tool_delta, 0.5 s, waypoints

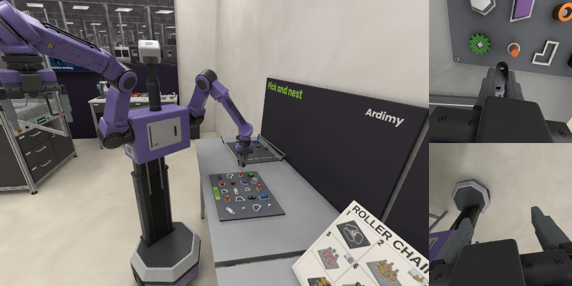R -434 146 479, 0 100 0, -71 0 -70, 94. L 178 554 1012, 0 100 1, -99 0 -11, 17. Base. Camera 1515, 1 39 92, 100 -1 0

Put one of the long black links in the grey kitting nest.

R500500500 L647562512499500496483 B500500500
